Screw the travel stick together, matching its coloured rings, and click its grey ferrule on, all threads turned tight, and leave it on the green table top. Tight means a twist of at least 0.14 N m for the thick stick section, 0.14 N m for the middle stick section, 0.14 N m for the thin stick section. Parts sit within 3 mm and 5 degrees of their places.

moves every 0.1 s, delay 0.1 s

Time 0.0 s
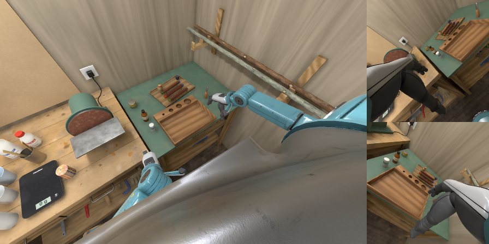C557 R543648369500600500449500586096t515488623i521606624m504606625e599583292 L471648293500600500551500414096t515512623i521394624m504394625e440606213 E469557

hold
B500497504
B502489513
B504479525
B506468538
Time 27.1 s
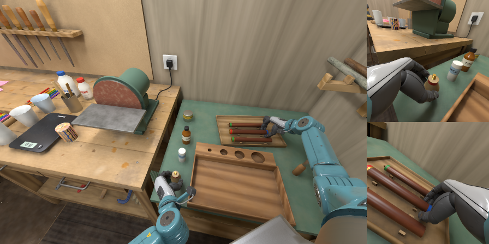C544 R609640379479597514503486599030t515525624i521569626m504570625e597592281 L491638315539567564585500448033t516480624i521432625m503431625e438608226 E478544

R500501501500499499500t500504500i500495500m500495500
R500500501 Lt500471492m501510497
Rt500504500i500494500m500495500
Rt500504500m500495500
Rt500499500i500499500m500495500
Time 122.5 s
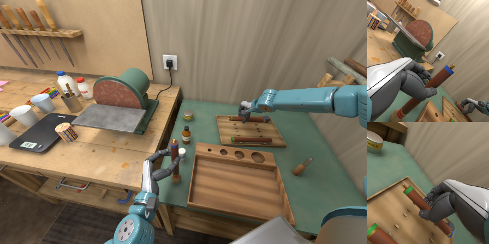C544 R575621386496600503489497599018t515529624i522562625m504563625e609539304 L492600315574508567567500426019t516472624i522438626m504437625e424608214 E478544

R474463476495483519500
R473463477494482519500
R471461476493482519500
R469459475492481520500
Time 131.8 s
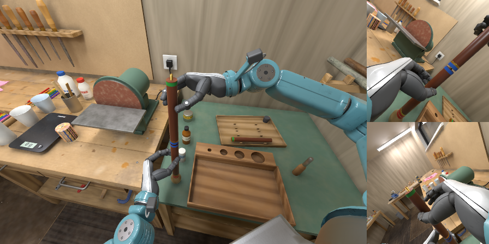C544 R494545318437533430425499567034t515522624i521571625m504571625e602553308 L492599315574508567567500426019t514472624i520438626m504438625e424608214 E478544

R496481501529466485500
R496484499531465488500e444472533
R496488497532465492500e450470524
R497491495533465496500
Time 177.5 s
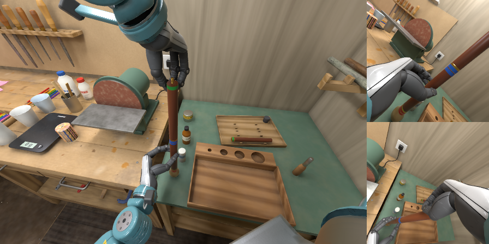C544 R493538320499600500559500581000t517544620i517552623m504552621e550477297 L490599319575508566566500425019t514473624i521440626m505438625e423608217 E478544

Rt500510497i503491497m500501502 L501500501
Rt500497501i502501500m500509503
Rt499482503i501517502m500519503
Rt498476503i501522502m500521502
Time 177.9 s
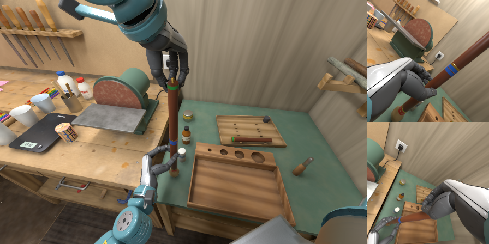C544 R493538320499600500559500581006t517539622i521557624m504561625e550477297 L490599319575508566566500425019t514473624i521440626m505438625e423608217 E478544

Rt498477502
Rt499487501m500506500
Rt500496500
hold
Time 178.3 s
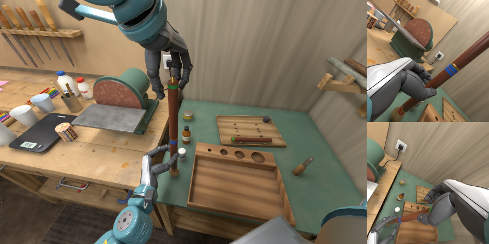C544 R493538320499600500559500581043t515517624i522575626m504575625e550477297 L490599319575508566566500425019t514473624i521440626m505438625e423608217 E478544

Rt500501500
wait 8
R499500501 L499500501
R498500502 L499500502
R498500503 L498500503
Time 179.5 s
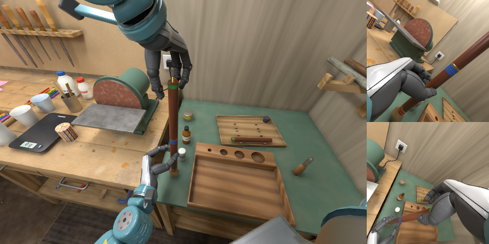C544 R492538320499600500559500581042t515518624i522575626m504575625e549477297 L490599320575508566566500425019t515473624i521440626m505438625e423608217 E478544

R497500503 L498500503
R497500504 L498500503
R497500504500500499500 L497500503
R497500504 L497500504
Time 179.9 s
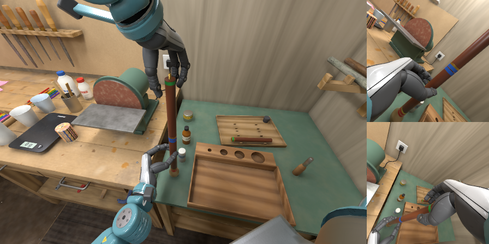C544 R491538322499600500559500581042t515518624i522575626m504575625e548477297 L490599321575508566566500425019t515473624i521439626m505438625e423607218 E478544

R497500503 L498499504
R498500503 L498499503
R499500502
R499500501 L499500501
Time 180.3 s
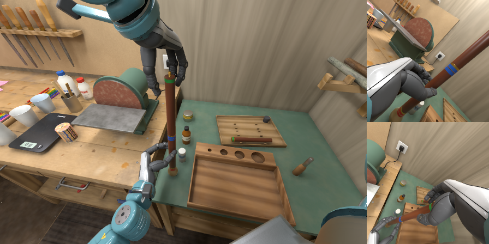C544 R490538323500600500559500581042t515518624i522575626m504575625e547478298 L488599322575508566566500425019t515473624i521439626m505438625e422607219 E478544

hold
hold
hold
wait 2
R502500499500501502500t500505500i500494500m500495500
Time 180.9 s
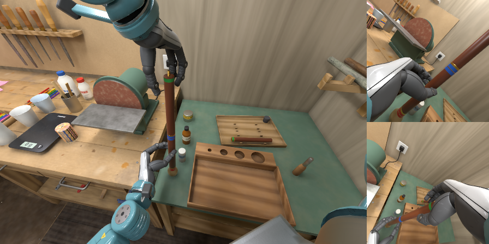C544 R490538323500600500559500581042t515518624i522575626m504575625e547478298 L488599322575508566566500425019t515473624i521439626m505438625e422607219 E478544

R504501498501501504500
R505501498t500505500i500494500m500495500
R504500498t500504500i500494500m500495500
R502500499t500504500i500494500m500495500
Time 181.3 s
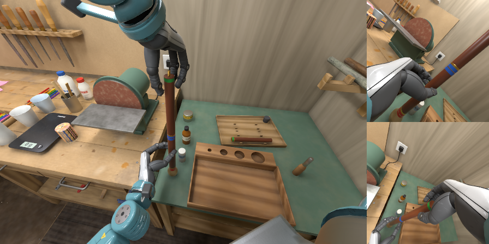C544 R492538323497600501559501580030t515523624i522567626m504569625e550478298 L488599322575508566566500425019t515473624i521439626m505438625e422607219 E478544

Rt500504500i500494500m500495500
Rt500504500i500494500m500495500
Rt500505500i500494500m500495500
Rt500505500i500493500m500495500
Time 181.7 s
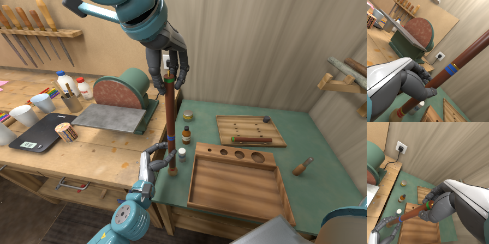C544 R492538322497600501560501580019t515528625i522561626m504562625e550478298 L488599322575508566566500425019t515473624i521439626m505438625e422607219 E478544

Rt500500499i499499499m500495500
Rt500505499i499495498m500499499
Rt501513496i499491496m500498498
Rt502520495i499488496m500496498
Ri499488496m500495498
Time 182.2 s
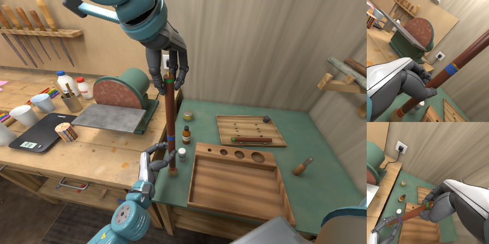C544 R492538322497600501560501580016t515529624i521559625m504561625e550478298 L488599322575508566566500425019t515473624i521439626m505438625e422607219 E478544

Rt502518495
Ri499487495
Rm501494497 Lt507460482m500512495
Rt502518494i499486495
Rt502519494
hold
Lt505468488i499522490m500509496
Lt501489498i500508498m500503499
L500499500t500501500i499500500m500499500
R499500501 Li498498500
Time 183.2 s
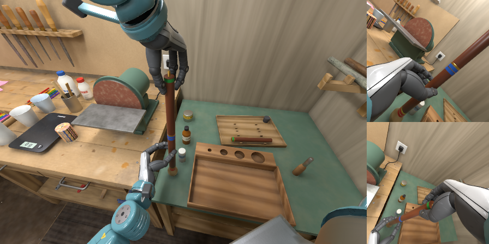C544 R492538322497600501560501580015t515530624i521559626m504561625e550478298 L488600322575509566566500425020t516474625i524440626m504438625e422607219 E478544

R498500501 Lt500501500i499498500m500498500
R497501502 Lt500501500i499498500m500498500
R497501502500500499500 L500499500t500504499i499494499m500494499
R497500502499500499500 L500494501500501500500t500508500i499487499m500490500
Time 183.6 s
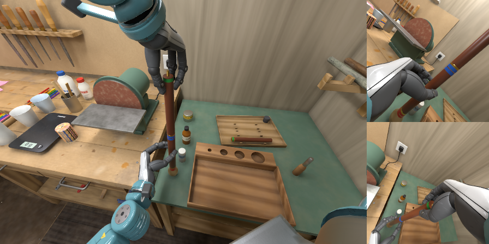C544 R491538323497600501560501580015t515530624i521559626m504561625e549478298 L488599322575508566566500425025t515476625i521436626m504435625e422607219 E478544

R498501502499500499500 L499488501500502500500t500505500i500489499
R497501502 L498477502500504500500t500502500i500494500
R497501501e496499498 L498465502500506500500i501500500m500499500
R497501501499500499500e496499498 L498455503500508500500
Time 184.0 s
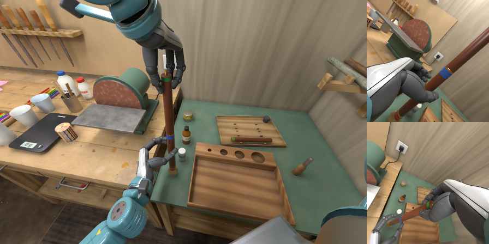C544 R490538324498600500560501580015t515530624i521559626m504561625e547478298 L488591323577508563563500422041t515481624i521424625m504426625e417604225 E478544

R497501502 L498451504500508500500i500501500
R497501503 L498454503500508501500
R498501502500500499500 L498462502500507501500e479475525
R498501501 L499474502500505500500e485481518
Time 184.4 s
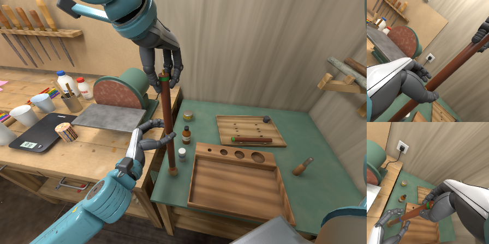C544 R489538325499600499560501580015t515530624i521559626m504561625e545478298 L487572324584509554554500416041t515481624i521426625m504426625e406593237 E478544

R498501501 L499485501e492488510
R499501501 L499493501e497495504
Le499499501
hold
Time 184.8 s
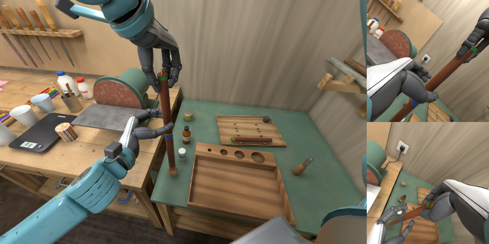C544 R488539325500600499560500580015t515530624i521559626m504561625e545478298 L487566324586509551551500414041t515481624i521426625m504426625e404590240 E478544

R499501500
hold
hold
hold
L500501500499501500500t500495500i500505500m500505500
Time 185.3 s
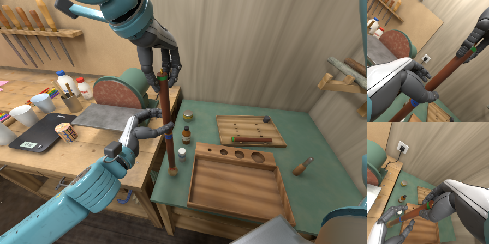C544 R488538325500600499560500580015t515530624i521559626m504561625e544478298 L487566324586509551551500414041t515481624i521426625m504426625e404590240 E478544

L500501499
Lt500495500i500505500m500505500
Lt500496500i500505500m500505500
Lt500496500i500505500m500505500
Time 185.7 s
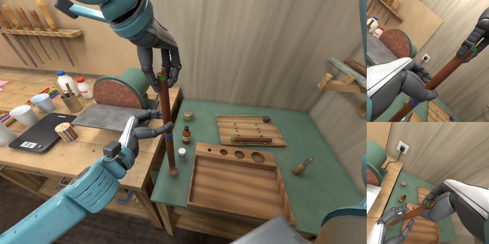C544 R488538325500600499560500580015t515530624i521559626m504561625e544478298 L487566324586509550550500414029t515476624i521432625m504432625e404590240 E478544

Lt500496500i500505500m500505500
Lt500496500i500505500m500505500
Lt499500500i500505500m500505500
Lt500493498i500504499m500502499
Lt502477493i499513495m500506497
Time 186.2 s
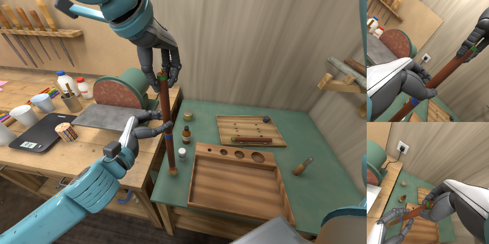C544 R488538325500600499560500580015t515530624i521559626m504561625e544478298 L487566324586509550551500414022t515474625i521437626m504437626e404590240 E478544

Lt504463484i499522490m501511494
Lt505461482i499525489m501513494
Lt505461481i499525488m501514494
Lm500514494
hold
Lt505462482
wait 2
Rt501510497i500493498m500497499 L500501501
Rt500501500i500499500m500499500
Rt500499500i500501500m500501500
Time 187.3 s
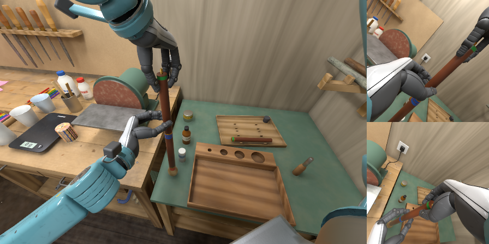C544 R488538325500600500560500580017t515528625i522560626m504561625e544478298 L487567324586509550550500414018t515471624i521438625m504438625e404590240 E478544

R500501500t500499500i499501500m500502500
Rt500498500i500502500m500502500
Rt500497500i500502500m500503500
Rt500492500i500512499m500508500
Rt500494500i500514498m500508500
Rt500497500i500509499m500506500
